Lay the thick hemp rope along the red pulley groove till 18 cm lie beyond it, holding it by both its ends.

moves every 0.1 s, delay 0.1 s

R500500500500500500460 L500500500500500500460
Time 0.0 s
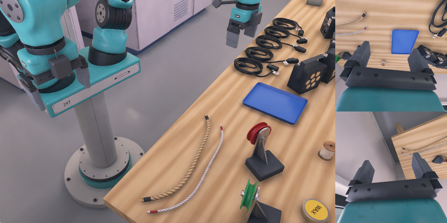C542 R446591366499600500571501571094 L563607460501600500571500570094

R505503498500498500460 L497502497500501500460
R513509496500495500460 L492507492500503500460
R523518492500491500460 L487514485500507500460
R531526489500488500463 L482520480500509500461
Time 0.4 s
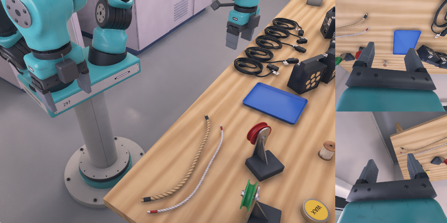C542 R454597363499600500563500578059 L559611456501600500576499565061

R536533488500486500500 L479526477500510500500
R536536488499484500500 L479528477500511500500
R534538489499484499500 L481530479500511500500
R532541489500485499500 L481532480500511500500
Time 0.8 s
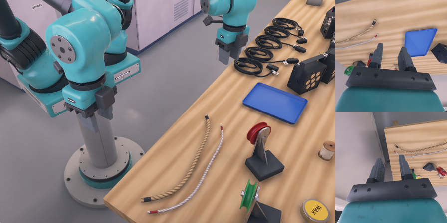C542 R469613358499600500543500590036 L550624446501600500586499551035

R529543490500484500500 L482534482500511501500
R526544491499484500500 L484535483499511501500
R525547491499484499500 L485538484499512500500
R522547493500485499500 L487537487500511500500
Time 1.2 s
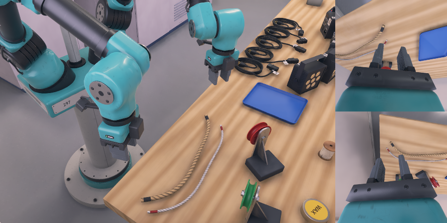C542 R479631355499600500523500597036 L544638439500600500593500538035

R519549494500484500500 L489539488500511500500
R516551494500484500500 L490541490500511500500
R512551495500485499500 L493541492500511500500
R509548497499485499500 L495538495499511500500
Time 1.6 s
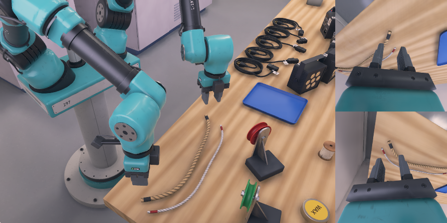C542 R486653352500600500500500600036 L540656435500600501598500522035

R505541498499487500500 L497533497499509500500
R502531499500491500500 L498525499500506500500
R501516500500495499500 L499513500500503500500
R501506500 L500505500
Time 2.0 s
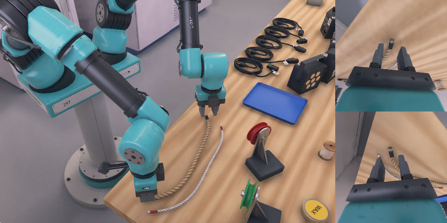C542 R488667352500600500485500599036 L539667434500600500599500512035

hold
hold
R499500500 L500500500
R499505500 L500504499
R499510500 L501508498
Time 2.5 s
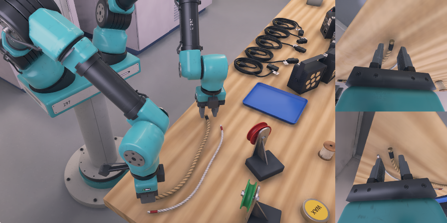C542 R487667352500600500485500599036 L539667434500600500599500512035

R500515500500501500500 L501512498
R500517500500501500464 L500514498500500500464
R499516500 L500513498
R499511500 L500509499
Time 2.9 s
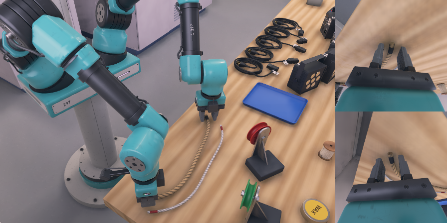C542 R487674352500600500485500599026 L539673433500600500599500512030

R500506500
hold
L499502500
hold
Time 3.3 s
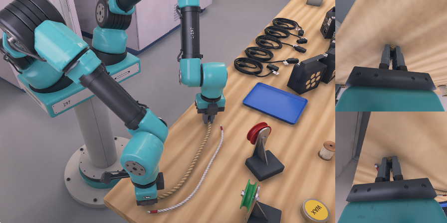C542 R487675352500600500486500599010 L539674433500600500599500512010

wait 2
R501493500 L500493500
R501483500 L502484499500502500500
R503471501500499500500 L507472499500507499500
R505464502500498500500 L512465499500511498500
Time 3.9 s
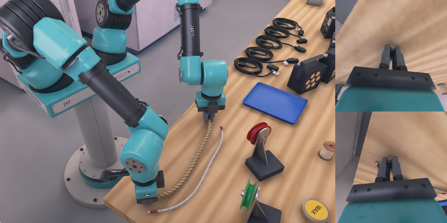C542 R488669352500600500485500599010 L540667432501600500600499507010

R507463503500496500500 L517465498500514495500
R508468503500496500500 L521469497500515493500
R509471503500496500500 L524472497500516493500
R510472504500496500500 L526474497499516493500
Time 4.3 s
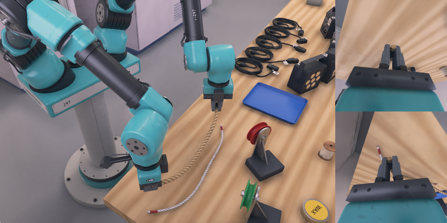C542 R491655353500600500480500598010 L548654432508600499599492487010

R511476505500497500500 L527478497498516494500
R511477505500497500500 L529478496498516494500
R512479505500496500500 L529481496498517494500
R512481505500496500500 L529482495497516494500
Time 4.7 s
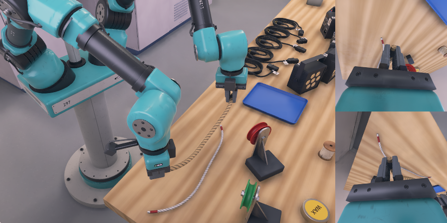C542 R495645355500600500475500597010 L560644430516598494592483464010

R513482506500496500500 L531483495497516494500
R514483507500496500500 L532484494497517495500
R515485507500496500500 L533485493496517495500
R516486508500496500500 L534486493496516495500
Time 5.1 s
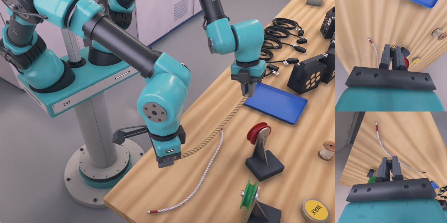C542 R502636358500600500468500595010 L575636427522596483576473441010

R517487509500496500500 L534487492495516495500
R518488510500497500500 L536488491495516495500
R521489511500497500500 L539489490495516495500
R522489512500496500500 L539490488494515495500
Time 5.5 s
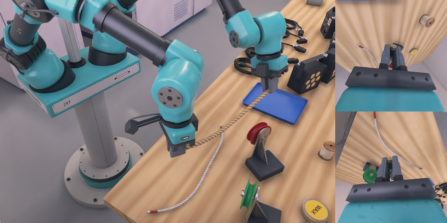C542 R511631362500600500463500593010 L591631423522593471557463426010

R524491514500496500500 L543491487493514495500
R527492516500497500500 L546491486493513496500
R527495515 L545495486493509496500
R525497514500499500500 L540497486493506496500
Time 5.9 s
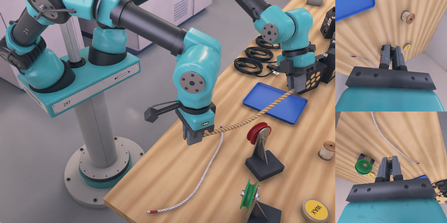C542 R522627369500600500459500591010 L610627417521588458540453422010

R520499511500499500500 L532499490495504497500
R513500507 L520499494497502498500
R507500503 L511499497498501499500
R502500501
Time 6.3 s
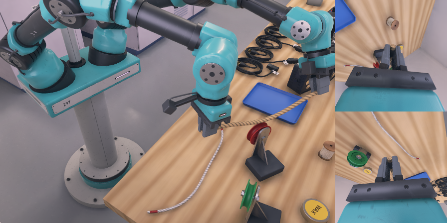C542 R528627372500600500458500591010 L620627414522585452536448423010

hold
hold
hold
R499508499 L500507499501500500500
R499516499 L500513499502500500500
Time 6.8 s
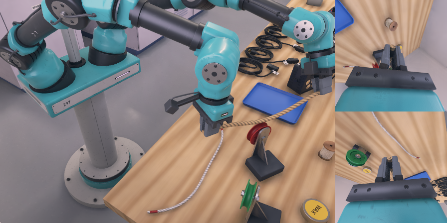C542 R528627372500600500458500591010 L620627414522585452536447423010

R500521499 L500518500502500501500
R500522499500499499500 L499520501502499502500
R500525499501499498500 L498525500503498503500
R499526500502499497500 L497526500504497503500
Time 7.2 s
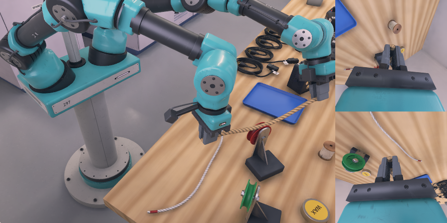C542 R528637372501600500458500591010 L620635414520587455538451421010

R500529500502498495500 L496529501504495504500
R502531500503498493500 L495532501504493505500
R504532500505497491500 L494533501504491506500
R506529501505497490500 L493529502504491507500
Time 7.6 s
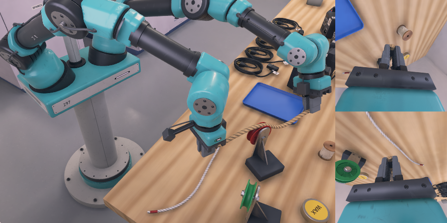C542 R528650372509599505455500589010 L618649414518591462547458422010

R508528501505497490500 L492528503504491507500
R511526502505496491500 L492526503503491507500
R515524503505496492500 L490525503504491508500
R517524504504497492500 L490524504504492508500
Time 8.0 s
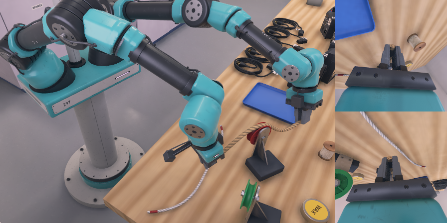C542 R533662372523597513450500587010 L615661415513594469562468428010

R520522505503498494500 L490522504504494507500
R521518505503498496500 L491519504504496506500
R518513504 L492513504503497504500
R514510503 L494510503502499503500
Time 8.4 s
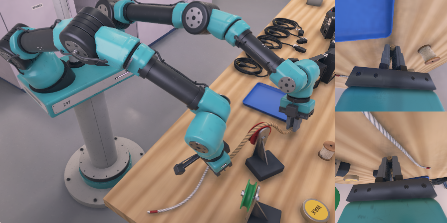C542 R542672375529594519447499585010 L610670417505597477571480433010

R508505503500500499500 L497504502
L499502500501500501500
hold
hold
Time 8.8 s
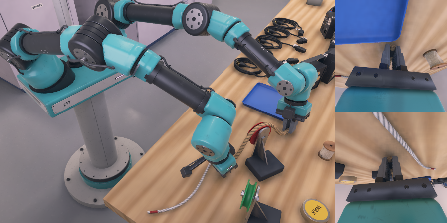C542 R544673375530593519448500585010 L609672417504597478571482432010

hold
hold
R500500500500500500520 L500500500500500499520
hold
hold
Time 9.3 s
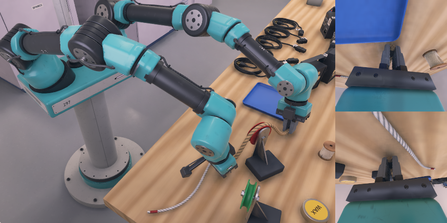C542 R544673375530593519448500585019 L609671417505597478571481432016

hold
R500499499 L500500500
R499492499 L501493501
R497484499 L502483502
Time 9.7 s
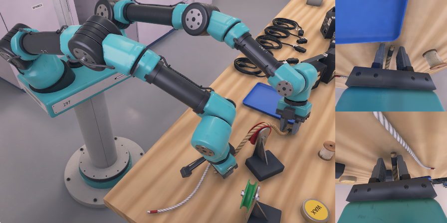C542 R544672375530593519447500585030 L609671418505597478571481432030

R494472499498500503500 L502471505
R491464499496500506500 L501463508502500499500
R485458502495500508500 L499457513503500497500
R480461504494500510500 L496460517503500497500
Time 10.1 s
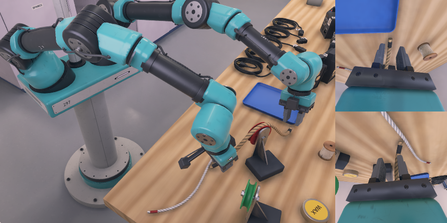C542 R541659375525596515448500585030 L610657420506598480571482432030

R475465508495500509500 L492464523502500498500
R472472511496500507500 L489471527502500498500
R475481511497500504500 L489480524
R482490508499500502500 L492490517
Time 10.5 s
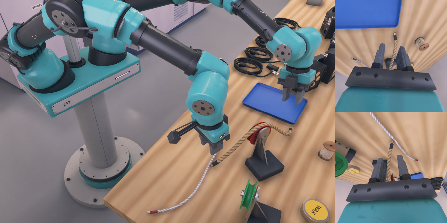C542 R530645378514599508447500585030 L606643431510598483570481432030

R490496504 L496496509
R497499502500500501500
R500500500
hold
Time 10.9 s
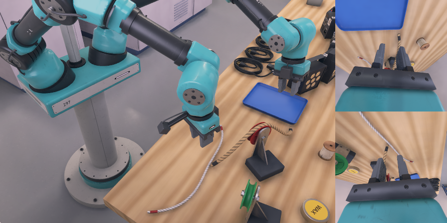C542 R526643380512599507448500585030 L605642434510598483570481431030

R500500500 L499500500
hold
hold
hold
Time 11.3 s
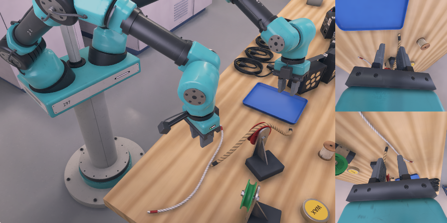C542 R526643380512599507448500585030 L605642434510598483570481431030

hold
hold
hold
hold
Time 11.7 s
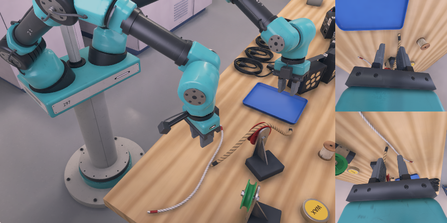C542 R526643380512599507448500585030 L605642434510598483570481431030

hold
hold
hold
hold
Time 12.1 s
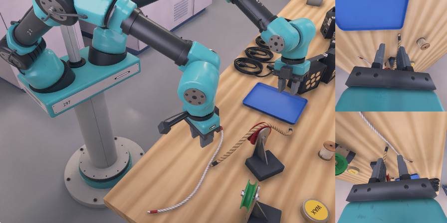C542 R526643380512599507448500585030 L605642434510598483570481431030

done
